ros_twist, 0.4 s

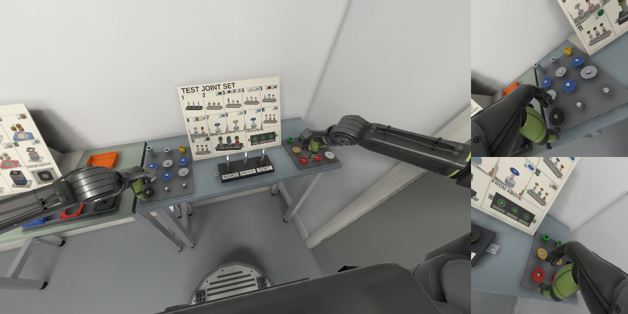R 478 -376 872, 0 -1 -100, 98 -18 0, 44, tips 15 17 124, 23 76 125, 6 76 125, -10 40 66, -22 39 60. L 433 249 848, 0 -1 -100, -99 -15 0, 50, tips 15 -14 124, 24 -80 125, 6 -80 126, -10 -40 66, -21 -39 59. Base. Head -10 48. Camera 98 -14 1332, 66 -12 -74, -17 -98 0

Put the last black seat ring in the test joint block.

right_twist: {linear: {x: 0.001, y: 0.000, z: -0.001}, angular: {x: 0.00, y: 0.00, z: 0.00}}
right_gripper: {position: 0.044}
right_thumb: {thumb_x: 0.000, thumb_y: 0.000, thumb_z: 0.000}
right_index: {index_x: 0.000, index_y: 0.000, index_z: 0.000}
right_middle: {middle_x: 0.000, middle_y: 0.000, middle_z: 0.000}
right_ring: {ring_x: 0.000, ring_y: 0.000, ring_z: 0.000}
right_little: {little_x: 0.000, little_y: 0.000, little_z: 0.000}
left_twist: {linear: {x: 0.001, y: 0.000, z: -0.042}, angular: {x: 0.00, y: 0.00, z: 0.00}}
left_gripper: {position: 0.050}
left_thumb: {thumb_x: 0.000, thumb_y: 0.000, thumb_z: 0.000}
left_index: {index_x: 0.000, index_y: 0.000, index_z: 0.000}
left_middle: {middle_x: 0.000, middle_y: 0.000, middle_z: 0.000}
left_ring: {ring_x: 0.000, ring_y: 0.000, ring_z: 0.000}
left_little: {little_x: 0.000, little_y: 0.000, little_z: 0.000}
cmd_vel: {linear: {x: 0.000, y: 0.000}, angular: {z: 0.000}}
head: {pan: 0.00, tilt: 0.00}
